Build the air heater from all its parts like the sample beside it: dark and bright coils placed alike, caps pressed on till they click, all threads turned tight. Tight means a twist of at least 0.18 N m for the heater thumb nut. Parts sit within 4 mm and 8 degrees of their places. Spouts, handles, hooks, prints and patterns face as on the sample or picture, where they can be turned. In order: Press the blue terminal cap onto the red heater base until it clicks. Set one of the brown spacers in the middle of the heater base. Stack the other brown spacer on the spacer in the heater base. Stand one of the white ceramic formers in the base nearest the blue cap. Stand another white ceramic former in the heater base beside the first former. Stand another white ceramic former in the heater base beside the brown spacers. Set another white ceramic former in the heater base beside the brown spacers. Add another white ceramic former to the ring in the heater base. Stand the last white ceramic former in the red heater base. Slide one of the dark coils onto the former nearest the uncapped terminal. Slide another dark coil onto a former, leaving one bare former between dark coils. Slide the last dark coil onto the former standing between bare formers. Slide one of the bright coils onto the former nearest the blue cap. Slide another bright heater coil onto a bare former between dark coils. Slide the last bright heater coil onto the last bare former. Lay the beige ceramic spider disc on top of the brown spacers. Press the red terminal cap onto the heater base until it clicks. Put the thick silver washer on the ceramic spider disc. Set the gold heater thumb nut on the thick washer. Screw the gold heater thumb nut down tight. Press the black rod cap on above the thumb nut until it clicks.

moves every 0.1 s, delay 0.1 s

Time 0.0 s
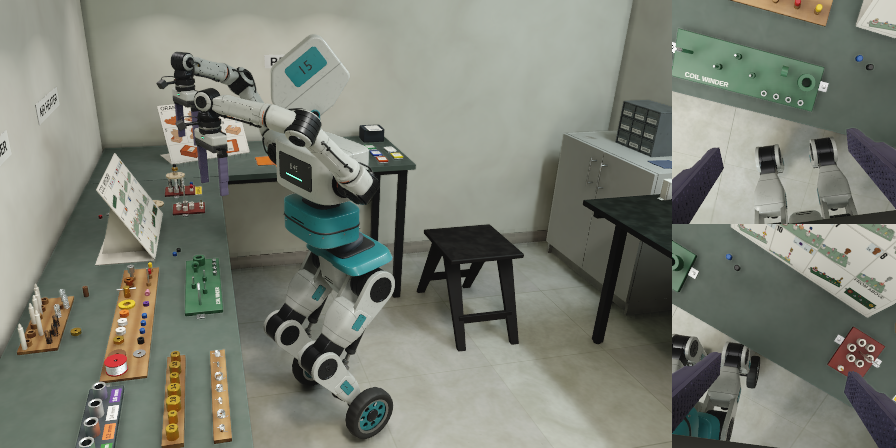C523 R374638758500600500442500582128e412597818 L409654678500600500442500582128e479600653

hold
R500497500 L500497500
R500491500e500491500 L500491500e500491500
R500483500e500482500 L500483500e500482500
R500477500e500478499 L500477500e500478501
R500475500e501478498 L500475500e500479501
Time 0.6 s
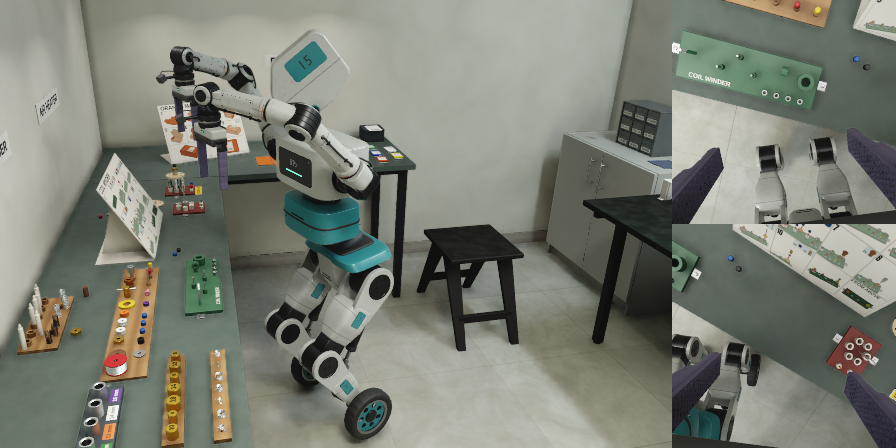C523 R373632758500600500442500582128e412593818 L409648678500600500442500582128e479596653

R500478500e500479499 L500478500e500480501
R500480500e500480500 L500480500e500480500
R500481500e500480501 L500480500e500480500
R500484500e499481502 L500484500e500481498
R500492500e499487503 L500492500e500486498
